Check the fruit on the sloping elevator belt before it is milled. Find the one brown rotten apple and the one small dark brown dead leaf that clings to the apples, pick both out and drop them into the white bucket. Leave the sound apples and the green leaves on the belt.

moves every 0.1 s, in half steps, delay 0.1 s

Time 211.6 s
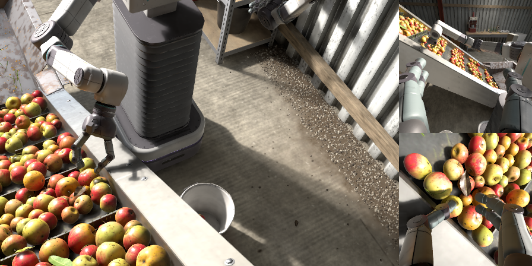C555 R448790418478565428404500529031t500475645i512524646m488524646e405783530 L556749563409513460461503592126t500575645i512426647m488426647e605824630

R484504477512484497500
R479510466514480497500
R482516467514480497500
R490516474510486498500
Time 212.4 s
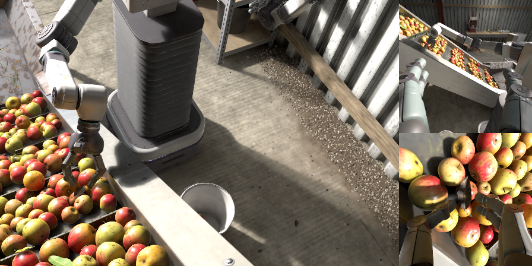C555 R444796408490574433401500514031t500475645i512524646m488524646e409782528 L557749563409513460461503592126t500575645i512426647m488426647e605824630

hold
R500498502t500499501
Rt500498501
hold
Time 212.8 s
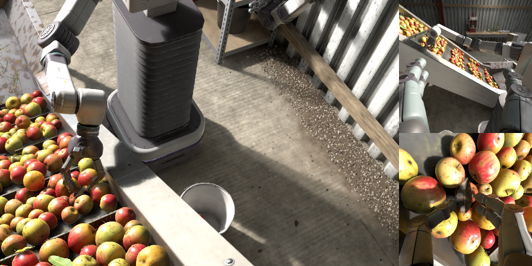C555 R444798406490574433401500514030t500476645i512524646m488524646e410782528 L556749563409513460461504592126t500575645i512426647m488426647e605824630

hold
Rt500504500i500495500m500496500
Rt500505500
Ri500495500m500496500
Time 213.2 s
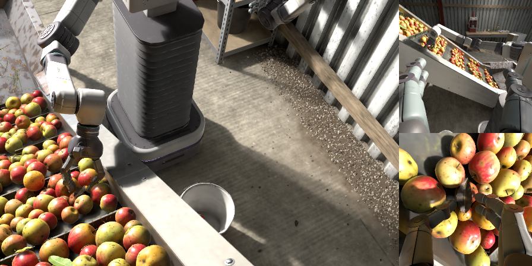C555 R444798406491574433401500514029t500477645i512523646m488524646e410782528 L556749563409513460461504592126t500575645i512426647m488426647e605824630

Rt500505500i500495500m500496500
Rt500499500i500501500m500496500
Rt500499500i500501500m500496500
Rm500496501
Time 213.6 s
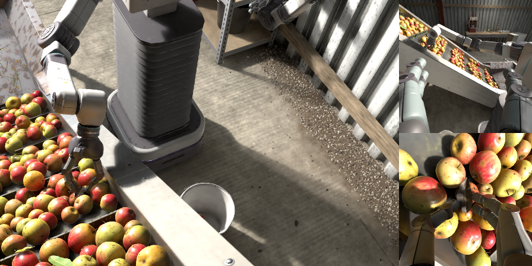C555 R444798406490574433401500514021t500481646i512520647m488519646e411782528 L557749563409513460461503592126t500575645i512426647m488426647e605824630

R501496504m500496500
Rm500495500
Rm500494500
R501496504m500495500
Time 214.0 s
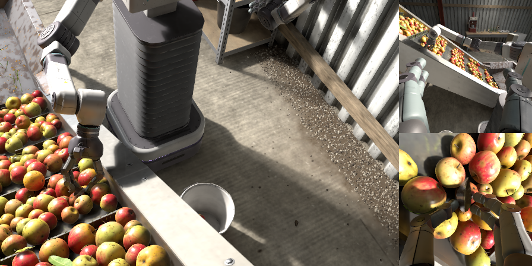C555 R444798406490574433401500514020t500480646i512521647m488514647e411782528 L556749563409513460461504592126t500575645i512426647m488426647e605824630

Rm500495500
Rm500494500
Rm500494500
Rt500504499i500496499m500498499
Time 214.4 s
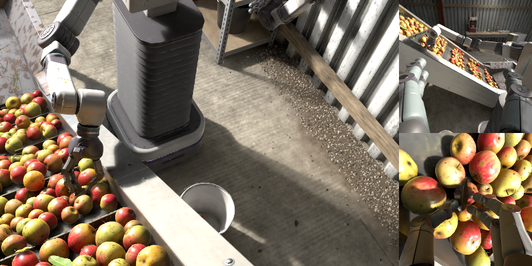C555 R444798406490574433401500514017t500480646i512521647m488508647e410782528 L556749563409513460461503592126t500575645i512426647m488426647e605824630

Rt500509497i500492498m500496497
Rt500512496i500490497m500494496
Rt500509497
Rt500501500i500499500m500500501
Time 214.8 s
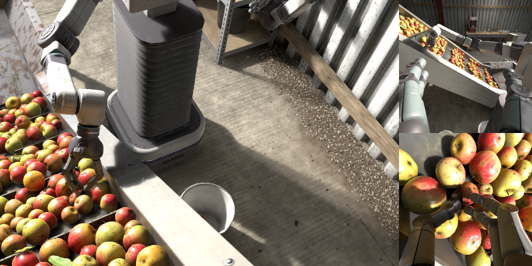C555 R444798406490574433401500514005t500486644i512514645m488503645e411782528 L557749563409513460461503592126t500575645i512426647m488426647e605824630

Rt500500501m500500501
R499496504
R500490508
R501486512
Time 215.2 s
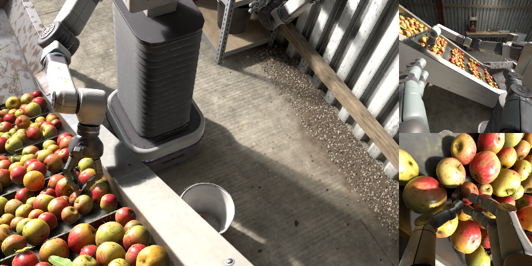C555 R444797406490574433401500514002t500488644i512513645m488502645e410782528 L557749563409513460461504592126t500575645i512426647m488426647e605824630

R504482516t500502500i500498500m500498500
R503478522t500503499i500497500m500498499
R505470528t500501502i500498502m500502502
R503458536t500501502i500498502
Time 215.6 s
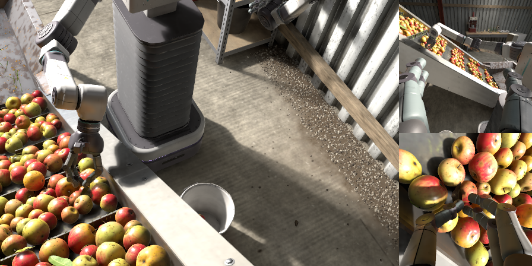C555 R444795409490574433401500514000t500489644i512512645m488501645e408782528 L556749563409513461461503592126t500575645i512426647m488426647e605824630

R502448545t500502502i500497501
R502450541t500504500i500495500
R501472522t500505500i500494500
Rt500504498i500496498m500497498
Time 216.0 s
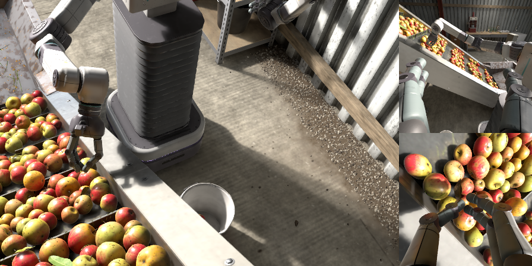C555 R444786417490573433401500514000t500491646i512509647m488503647e404780530 L556749563409513460461504592126t500575645i512426647m488426647e605824630

R503498503t500508496i500494497m500494497
Rt500509496i500494497m500493497
Rt500503499i500499500m500498499
Rt500501499
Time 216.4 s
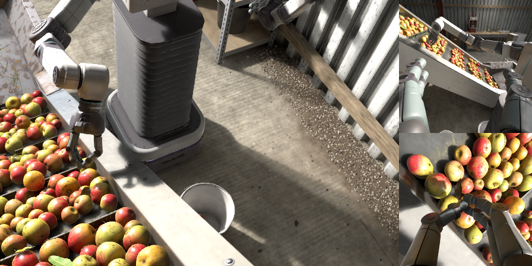C555 R445785417490574433401500514000t500495644i512504645m488503646e404780530 L557749562409513460461503592126t500575645i512426647m488426647e605824630

R500498502502502493500t500499500i500502501m500501500
R499502496508508484500t500493500i500507500m500507500
R499504494513512476500t500487501i500513501m500514501
R499504494514512472500t500487501i500513501m500514501
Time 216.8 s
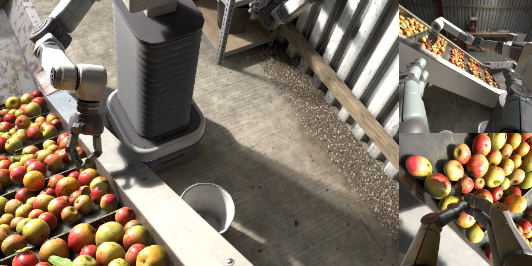C555 R444785417492575434401503516000t500494645i512505646m488504646e405779529 L556749563409513460461504592126t500575645i512426647m488426647e605824630

R499502496515512470500m500510500
R497500497516512472500t500496500i500504500
R499502496514512472500
R499502496514512472500
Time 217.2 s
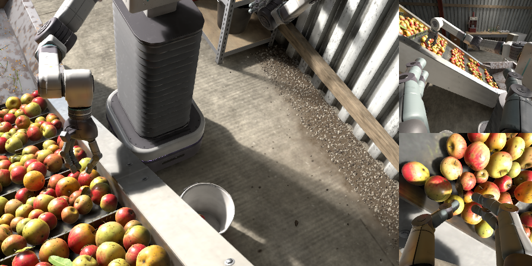C555 R444787415504584445407523527020t500481646i512518647m488518647e410777527 L556749563409513460461503592126t500575645i512426647m488426647e605824630

R499502496514512472500m500501500
R500502498514514472500
R499504496514514472500
R499506496514512474500
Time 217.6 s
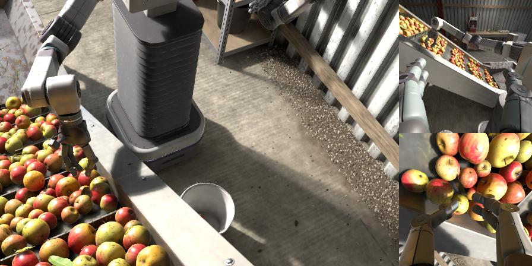C555 R444789414518587453416538539021t500480645i512519647m488519647e414774526 L556749563409513460461503592126t500575645i512426647m488426647e605824630

R500502498510508481500
hold
hold
L501498504
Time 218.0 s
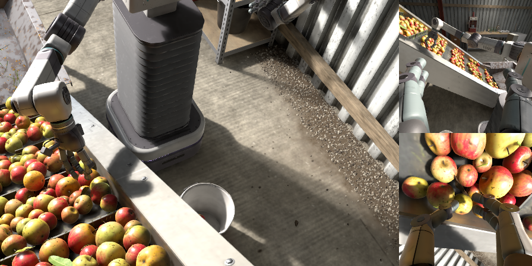C555 R444790412527587459425546547021t500480645i512519647m488519647e417770525 L556749563409513460461503592126t500575645i512426647m488426647e605824630

hold
hold
R499498506
hold
hold
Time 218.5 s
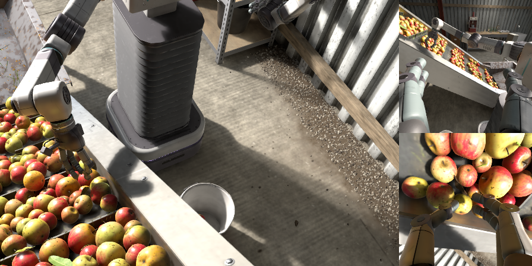C555 R444790412527587459425546547021t500480645i512519647m488519647e417770525 L557749563409513460461503592126t500575645i512426647m488426647e605824630

R501498504
R506510499
R509522494
R510524491
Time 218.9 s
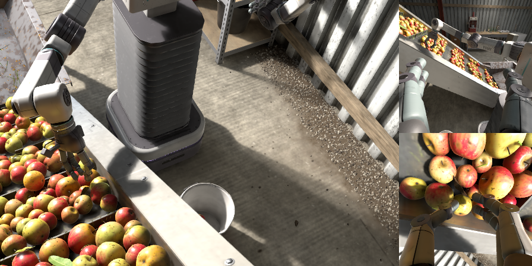C555 R444792412527587459425546547021t500480645i512519647m488519647e417770525 L556749563409513460461504592126t500575645i512426647m488426647e605824630

R509520494499500502500
R507514496
R505514497
R507514496
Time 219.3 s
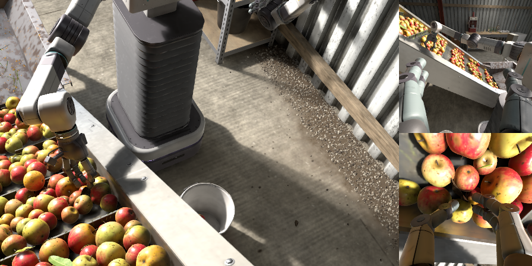C555 R446797409526587458424545547021t500480645i512519647m488519647e420770525 L557749562409513460461503592126t500575645i512426647m488426647e605824630

R508512498
R504506501
hold
Rt500498501
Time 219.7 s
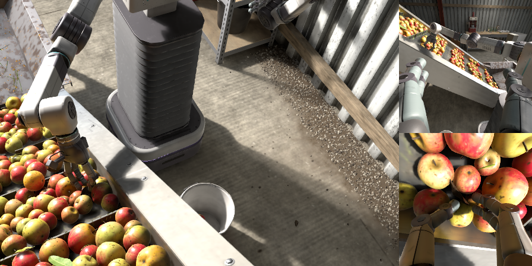C555 R447799408526587458424545547020t500481645i512518647m488518646e423769524 L556749563409513460461504592126t500575645i512426647m488426647e605824630

Ri500501500m500501501
Rt500502500i500497500m500499501
Rt500505500i500495500m500497501
R502504501m500497501
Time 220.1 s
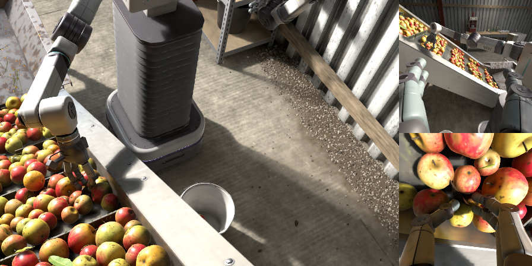C555 R447799408526587458424545547018t500482645i512517647m488517646e423768524 L556749563409513460461504592126t500575645i512426647m488426647e605824630

Rt500505500i500495500m500497501
Rt500505500i500495500m500497501
Rt500505500m500497501
Rt500505500i500495500m500502501
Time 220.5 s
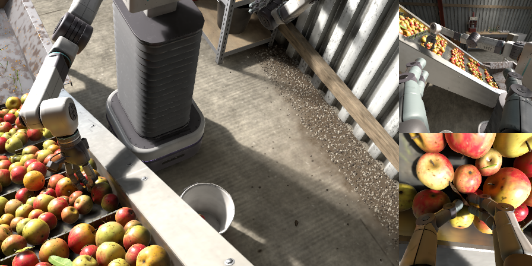C555 R447800407526587458424545547006t500488645i512511646m488511646e423768524 L557749563409513460461503592126t500575645i512426647m488426647e605824630

R499498506t500505500i500495500
Rt500505500i500495500
Rt500501499i500499499m500500501
Rt500504497i500496498m500496499
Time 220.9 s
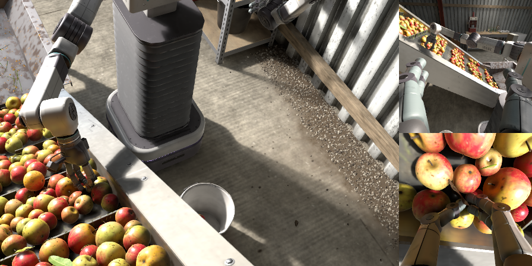C555 R447800407526587458424545547000t500492646i512508647m488511646e423769524 L557749563409513460461504592126t500575645i512426647m488426647e605824630

Rt500508495i500493496m500493497
Rt500509495i500492496m500493497
Rt500506497i500494497m500495498
Rt500504499m500496499
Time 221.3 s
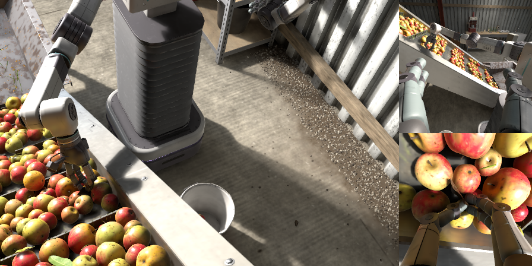C555 R447800407526587458424545547000t500495643i512507646m488508645e423769524 L556749563409513460461504592126t500575645i512426647m488426647e605824630

Rt500505498i500494497
Rt500506498i500493497m500495498
Ri500492497m500494498
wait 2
Rm500494497
hold
